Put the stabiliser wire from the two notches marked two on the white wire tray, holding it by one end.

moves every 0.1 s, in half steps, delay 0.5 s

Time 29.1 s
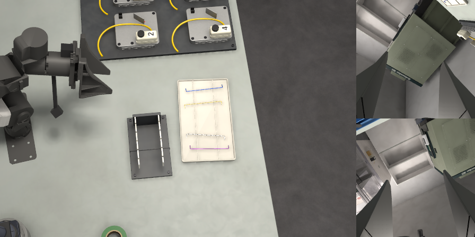C565 R515832283594516530473484595075 L469821421597522505485543589075

hold
L503502495498502503500
L510510478492512518500
L522524450480528542500
L531540419475544567500
L529556394474556584500
L519566388480558586500
L507564405488548576500
L498548436495532553500
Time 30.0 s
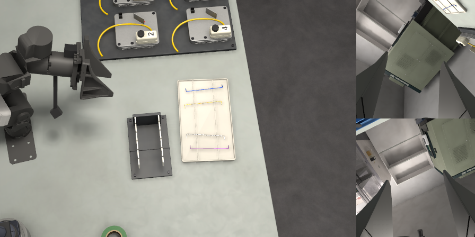C565 R515832283594516530473484595075 L470823419595530499486546588075

L497522470499516525500
hold
hold
hold
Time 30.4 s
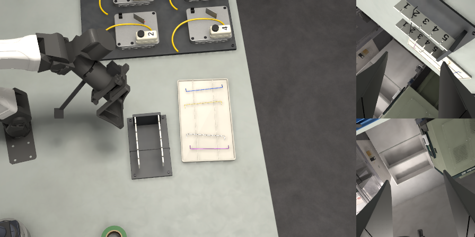C565 R515832283594516530473484595075 L475833399561570461491554584075

L514518492502500501460
L523536484501500503460
L525546477500500504460
L519544479500500504469
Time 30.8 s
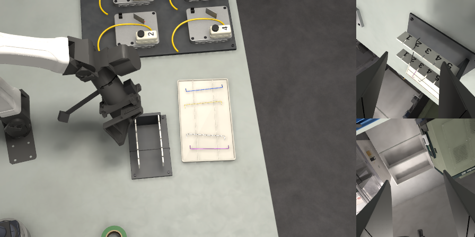C565 R515832283594516530473484595075 L474837393543578455491554584075

L514536480
L509528484501500503500
L505520487
L503516490
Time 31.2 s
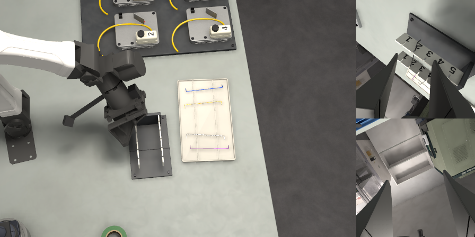C565 R515832283594516530473484595075 L477841391543578455491554584038

hold
hold
hold
L500504500502500501482
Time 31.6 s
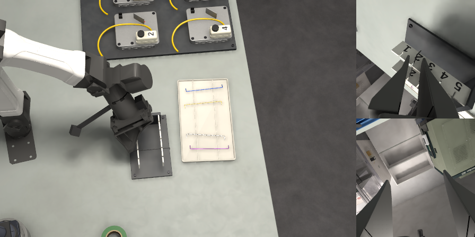C565 R515832283594516530473484595075 L480847387541579455490553584018

hold
hold
hold
hold
hold
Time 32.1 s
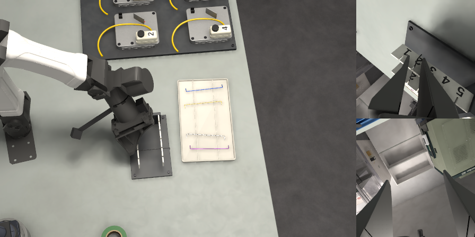C565 R515832283594516530473484595075 L480848386541579455490553584018

L499488497
L501472498
L506450501
L517440507
L543452530498502499500
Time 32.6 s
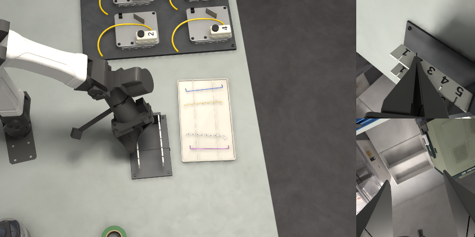C565 R515832283594516530473484595075 L480848387541579455490553584000

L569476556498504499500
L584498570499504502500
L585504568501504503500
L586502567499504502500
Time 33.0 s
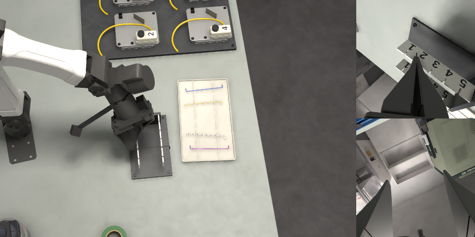C565 R515832283594516530473484595075 L480843387540580456489552584000

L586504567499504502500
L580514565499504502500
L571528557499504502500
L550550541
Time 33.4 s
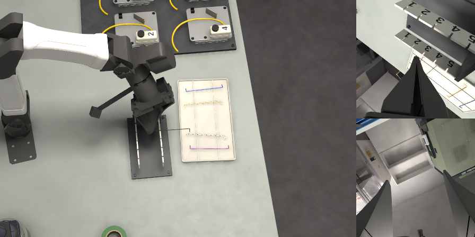C565 R515832283594516530473484595075 L494838397540580454491553584000

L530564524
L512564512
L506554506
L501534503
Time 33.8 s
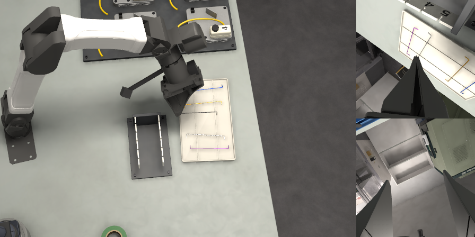C565 R515832283594516530473484595075 L511839410538580453493553585000

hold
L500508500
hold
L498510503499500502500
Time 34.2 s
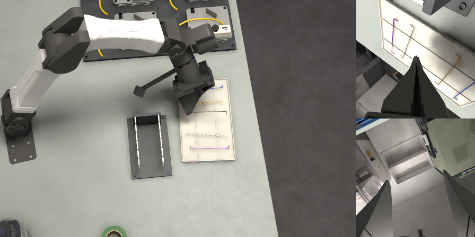C565 R515832283594516530473484595075 L516850414538580453494553585000

L495522504
L492534502498500499500
L494534503
L496530502
L503518502
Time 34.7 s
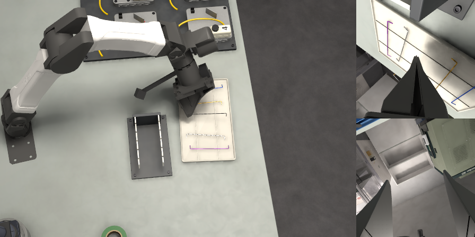C565 R515832283594516530473484595075 L516852414538580453494553585000

hold
L502508501
hold
L498506503
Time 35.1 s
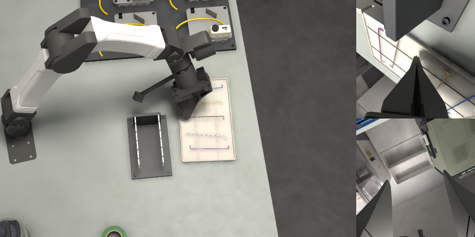C565 R515832283594516530473484595075 L515858414538580453494553584000

hold
L498506499500500500511
hold
L498508503500500500500
L495512504
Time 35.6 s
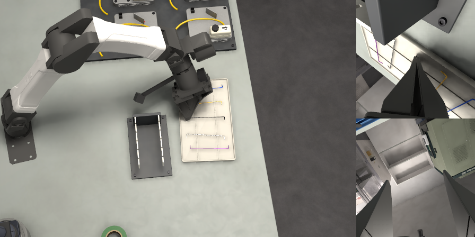C565 R515832283594516530473484595075 L516859415538579453494553585000

L495508504
L495502509
L496494514501500503507
L495474520
L494452526502500501527
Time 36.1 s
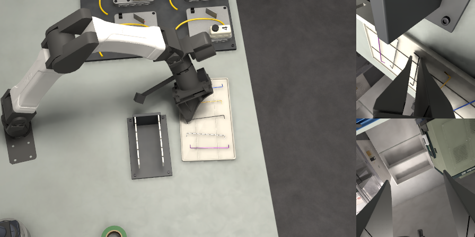C565 R515832283594516530473484595075 L516858414539579452495554584011

L481428533
L470408536500500500535
L466406534
L470424527
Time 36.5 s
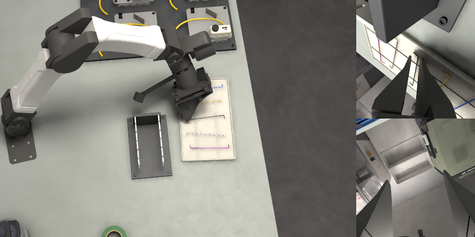C565 R515832283594516530473484595075 L516858415538579452495554584018

L480452514
L492478507501500498500
hold
hold
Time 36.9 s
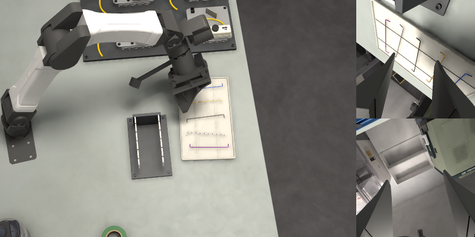C565 R515832283594516530473484595075 L512846421537580452494554584067

hold
hold
hold
hold
